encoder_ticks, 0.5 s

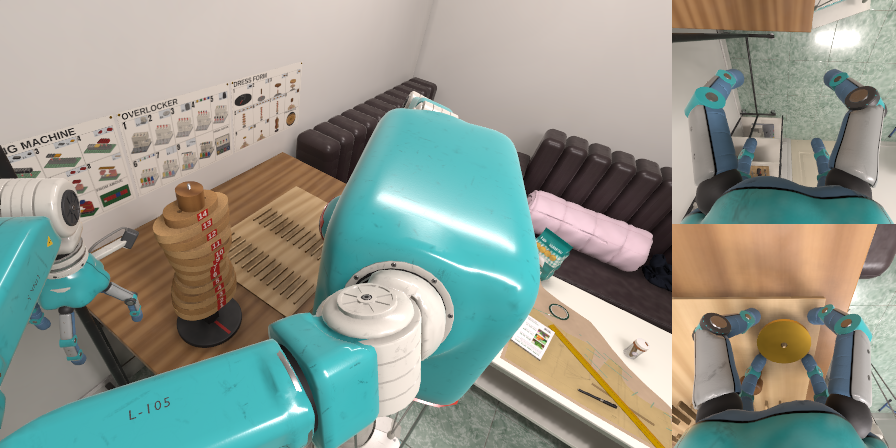R joints 12 79 -87 83 77 -15 -100, 139 -587 20, 0 0 -100, -45 89 0, 68, tips 0 -41 123, 41 0 123, 0 41 123, -41 0 123. L joints 73 66 -64 110 -88 91 -91, 435 266 417, 2 0 -100, -88 -48 -1, 107, tips 0 60 123, 60 0 123, 0 -60 123, -61 0 123. Torso joints 629. Base. Camera 58 477 917, 13 -75 -65, -95 -28 13
2189,2946,1060,2991,2925,1876,908,68,0,-41,123,41,0,123,0,41,123,-41,0,123,2882,2793,1318,3302,1045,3078,1007,107,0,60,123,60,0,123,0,-60,123,-61,0,123,629,0,0,2048

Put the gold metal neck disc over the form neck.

2187,2960,1064,3010,2909,1876,923,70,0,-41,123,41,0,123,0,42,124,-42,0,124,2882,2793,1318,3302,1046,3078,1008,107,0,60,123,60,0,123,0,-61,123,-60,0,123,629,0,0,2048
